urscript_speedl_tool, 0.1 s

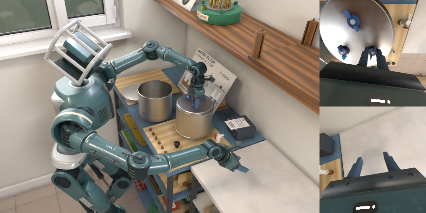R 360 975 909, 74 65 21, 27 0 -96, 60. L 188 902 1255, 0 100 0, 20 0 -98, 23. Base. Camera 1108, 0 59 81, 100 0 0

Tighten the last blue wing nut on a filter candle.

speedl(in_tool([0.000, 0.000, 0.000, 0.00, 0.00, 0.00]), a=5) # right
rq_move(115) # right
speedl(in_tool([0.000, -0.004, 0.001, -0.03, -0.03, 2.09]), a=5) # left
rq_move(226) # left
set_base([0.000, 0.000, 0.00])
